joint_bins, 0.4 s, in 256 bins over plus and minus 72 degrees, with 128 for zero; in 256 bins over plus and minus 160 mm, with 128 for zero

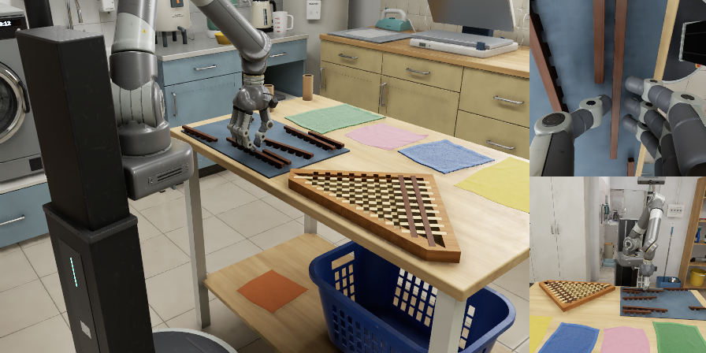R joints -49 25 -53 127 15 53 151, 455 17 52, -7 1 -100, -99 15 7, 15, tips 0 -20 176, 30 18 178, 0 18 178, -30 18 178. Torso joints 753. Base. Camera -572 -1050 612, 65 64 -42, 70 -72 -2

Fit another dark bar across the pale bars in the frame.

131 131 131 129 134 124 125 23 128 130 128 128 127 128 128 126 128 128 127 128 128 128 128 128
